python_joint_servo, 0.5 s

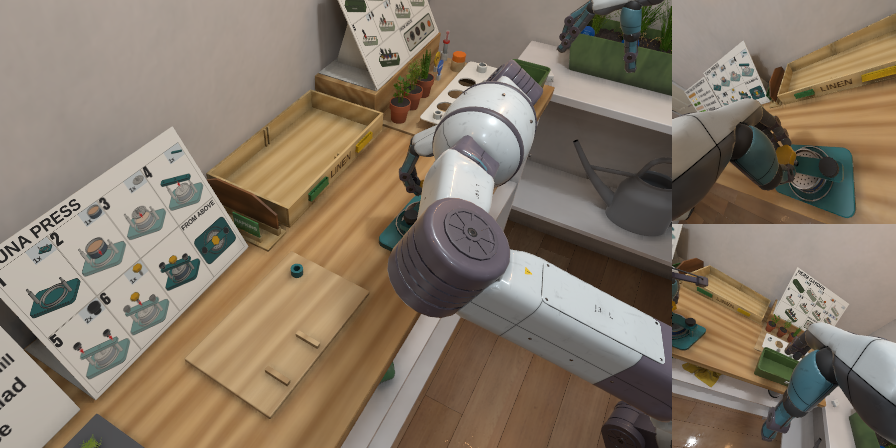R joints 147 69 -63 118 91 -103 47, 588 -338 1226, 0 0 -100, 100 0 0, 119, tips 21 -14 152, 30 130 154, 6 130 155. L joints 152 28 -99 107 80 -106 114, 723 52 1040, -3 3 -100, -75 -66 0, 30, tips 22 -32 153, 34 -82 155, 8 -83 155. Torso joints 282. Camera 316 822 1756, 47 -54 -70, -76 -65 0
right.servo_j([2.568, 1.212, -1.100, 2.054, 1.582, -1.802, 0.821])
right.gripper.move(0.119)
right.move_thumb(0.021, -0.014, 0.152)
right.move_index(0.030, 0.130, 0.154)
right.move_middle(0.006, 0.130, 0.155)
left.servo_j([2.644, 0.493, -1.722, 1.874, 1.403, -1.851, 1.982])
left.gripper.move(0.030)
left.move_thumb(0.022, -0.032, 0.153)
left.move_index(0.034, -0.082, 0.155)
left.move_middle(0.008, -0.083, 0.155)
torso.move(0.282)

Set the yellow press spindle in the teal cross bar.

right.move_thumb(0.021, -0.013, 0.152)
left.servo_j([2.634, 0.494, -1.724, 1.880, 1.394, -1.848, 1.989])
left.gripper.move(0.015)
left.move_thumb(0.023, -0.048, 0.149)
left.move_index(0.033, -0.074, 0.153)
left.move_middle(0.008, -0.076, 0.152)
